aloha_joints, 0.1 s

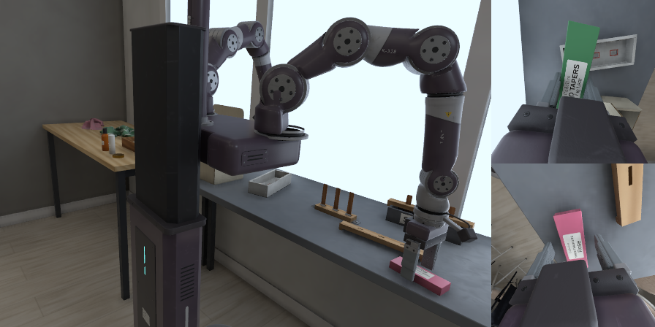R joints 54 50 30 92 1 7 -139, 270 -478 26, 0 0 -100, 99 -10 0, 80. L joints 14 40 21 86 24 39 -123, 481 233 161, 0 -26 -97, -100 0 0, 46. Torso joints 798. Base. Camera -498 -720 445, 63 73 -26, 77 -64 6
[0.241, 0.701, 0.370, 1.508, 0.421, 0.672, -2.154, 0.49, 0.946, 0.878, 0.529, 1.602, 0.010, 0.128, -2.422, 0.85, 0.798, 0.000, 0.000, 0.000]

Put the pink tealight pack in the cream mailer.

[0.243, 0.699, 0.371, 1.510, 0.422, 0.671, -2.157, 0.43, 0.946, 0.899, 0.533, 1.588, 0.012, 0.116, -2.423, 0.85, 0.798, 0.000, 0.000, 0.000]
